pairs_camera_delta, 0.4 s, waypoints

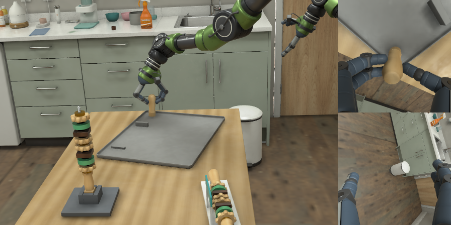R 482 -310 1979, -42 28 86, 15 -92 37, 126, tips 0 -75 146, 12 74 147, -12 74 147. L -68 -34 1865, 6 93 35, -94 17 -31, 21, tips 0 19 128, 12 -19 130, -12 -19 130. Base. Camera 675, -6 -93 -35

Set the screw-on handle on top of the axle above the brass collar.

R: position x=+0 y=+0 z=+0 thumb thumb_x=+0 thumb_y=+0 thumb_z=+0 index index_x=+0 index_y=+0 index_z=+0 middle middle_x=+0 middle_y=+0 middle_z=+0 | L: position x=-7 y=-45 z=-32 grip=-15 thumb thumb_x=+0 thumb_y=-7 thumb_z=-3 index index_x=+0 index_y=+6 index_z=-3 middle middle_x=+0 middle_y=+6 middle_z=-3 | base forward=+0 left=+0 turn_left=+0.0
